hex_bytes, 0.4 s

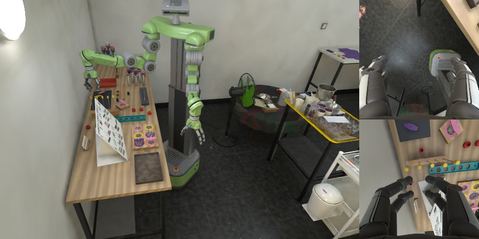R -614 841 1532, 0 100 -1, 100 0 8, 26, tips 18 -21 147, 18 21 147, -18 21 147, -18 -21 147. L 121 978 1162, 0 100 0, -81 0 59, 126, tips 18 74 147, 18 -74 147, -18 -74 147, -18 74 147. Base. Camera 1122, 2 58 81, 100 -4 0

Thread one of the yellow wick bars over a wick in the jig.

BB06E0A108037FBB3FCBA800800800800800800800800800800800800800800800800800800000800800800800800800800800800800800800800800800
